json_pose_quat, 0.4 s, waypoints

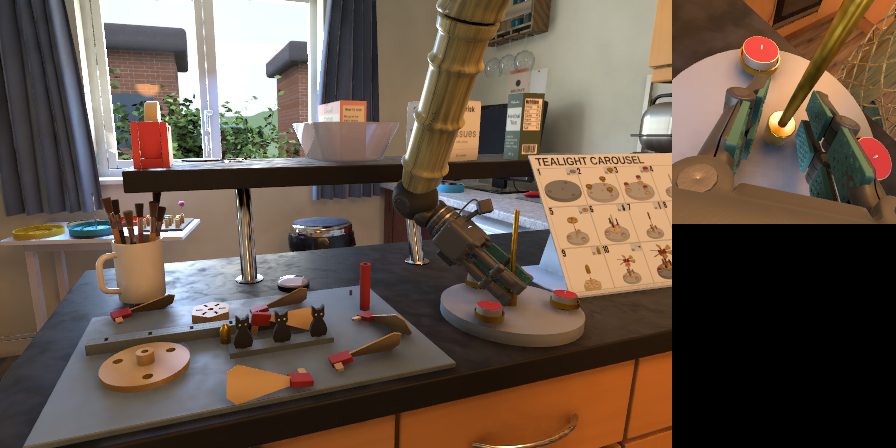R 457 -648 57, -80 11 -59, 13 99 0, 36. Base. Camera 390 101 311, 47 -86 -21, -88 -48 0
{"arm": {"position": [0.457, -0.648, 0.057], "rotation": [0.454, -0.059, -0.888, -0.033], "gripper": 0.036}, "base": [0.000, 0.000, 0.000]}

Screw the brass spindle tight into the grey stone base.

{"arm": {"position": [0.457, -0.646, 0.057], "rotation": [0.449, 0.146, -0.878, 0.078]}}
